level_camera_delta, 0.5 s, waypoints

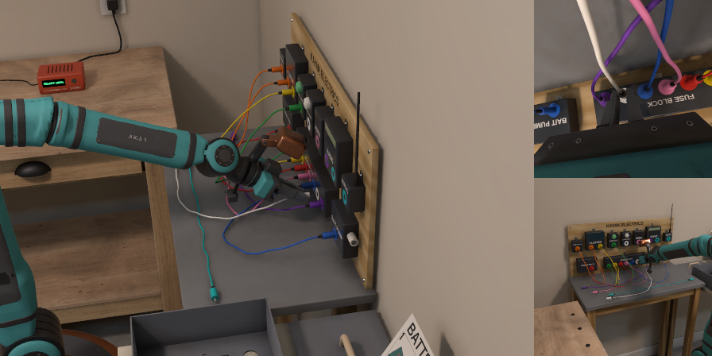R 44 1020 1588, 82 55 15, -17 0 98, 13. Camera 1088, -2 52 85, 100 3 0

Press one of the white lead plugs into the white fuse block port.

R519500504500500500487
